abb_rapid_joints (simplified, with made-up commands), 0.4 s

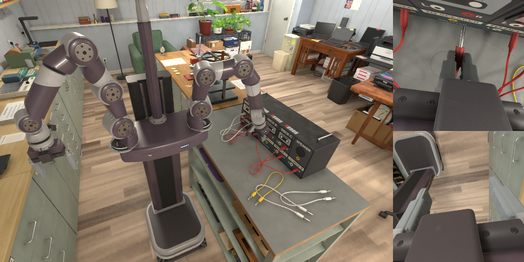R joints 70 2 3 132 0 43 -70, 149 -435 303, 0 0 -100, 0 -100 0, 94. L joints 74 7 62 93 -114 8 131, 133 559 115, -2 38 -92, 100 5 -1, 13. Torso joints 821. Base. Camera 831 -154 889, -73 30 -62, 39 92 0
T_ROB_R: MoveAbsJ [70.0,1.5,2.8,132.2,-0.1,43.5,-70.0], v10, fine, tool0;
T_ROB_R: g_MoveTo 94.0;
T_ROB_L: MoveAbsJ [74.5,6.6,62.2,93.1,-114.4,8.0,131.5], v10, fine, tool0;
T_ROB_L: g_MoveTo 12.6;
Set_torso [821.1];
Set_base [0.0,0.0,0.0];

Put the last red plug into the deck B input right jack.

T_ROB_R: MoveAbsJ [70.0,1.5,2.8,132.2,0.0,43.5,-70.0], v10, fine, tool0;
T_ROB_L: MoveAbsJ [74.7,8.8,59.3,93.6,-113.5,7.8,130.2], v30, fine, tool0;
T_ROB_L: g_MoveTo 0.2;
Set_base [0.0,-0.1,0.0];
